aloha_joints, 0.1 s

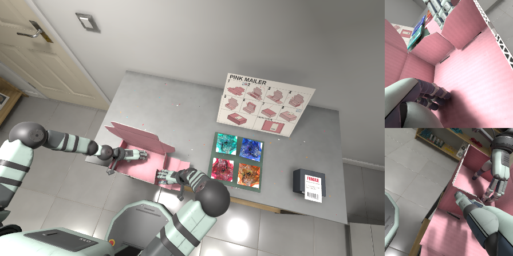R joints 103 31 13 101 -8 -19 -92, 370 -195 844, -28 -5 -96, 26 96 -13, 26, tips 47 87 62, 22 120 82, 4 130 84, -15 122 82. L joints 93 8 21 92 -15 11 -76, 450 29 814, 2 -1 -100, -43 90 -2, 78, tips 13 6 104, 17 -84 105, 3 -84 105, -11 -85 102. Torso joints 831. Base. Camera 290 -317 1819, 38 10 -92, 25 -97 0
[1.623, 0.145, 0.373, 1.607, -0.260, 0.188, -1.318, 0.96, 0.013, 0.006, 0.104, 0.017, -0.084, 0.105, 0.003, -0.084, 0.105, -0.011, -0.085, 0.102, 1.805, 0.542, 0.220, 1.765, -0.148, -0.335, -1.609, 0.32, 0.047, 0.087, 0.062, 0.022, 0.120, 0.082, 0.004, 0.130, 0.084, -0.015, 0.122, 0.082, 0.831, 0.000, 0.000, 0.000]

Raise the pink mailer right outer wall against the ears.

[1.601, 0.136, 0.368, 1.585, -0.251, 0.173, -1.317, 0.94, 0.014, 0.003, 0.105, 0.017, -0.084, 0.105, 0.005, -0.087, 0.106, -0.011, -0.085, 0.102, 1.830, 0.416, 0.289, 1.776, -0.026, -0.320, -1.387, 0.31, 0.047, 0.087, 0.062, 0.022, 0.120, 0.082, 0.003, 0.129, 0.085, -0.015, 0.122, 0.082, 0.830, 0.000, 0.000, 0.000]
